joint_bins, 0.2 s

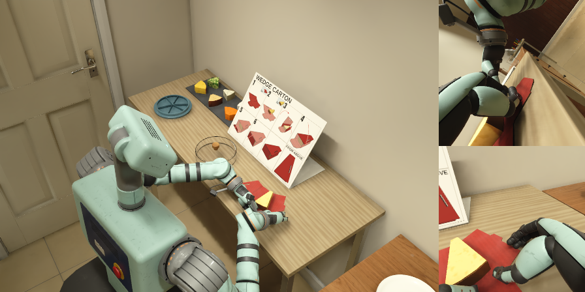R joints 22 11 -35 103 7 -81 134, 515 -49 22, 48 56 -67, 69 -71 -10, 42, tips 13 13 104, 18 66 105, 3 71 106. L joints 37 24 -36 75 116 -63 -66, 483 10 -3, 16 -47 -87, 7 88 -47, 0, tips 29 -56 84, 17 -35 54, 4 -34 53. Torso joints 288. Base. Camera -286 -695 1249, 49 57 -66, 75 -66 -2

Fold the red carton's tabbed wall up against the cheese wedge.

127 130 127 132 127 129 126 87 128 128 128 128 128 128 128 126 128 128 128 128 129 128 128 128 0 128 129 129 128 128 128 128 128 128 128 128 128 128
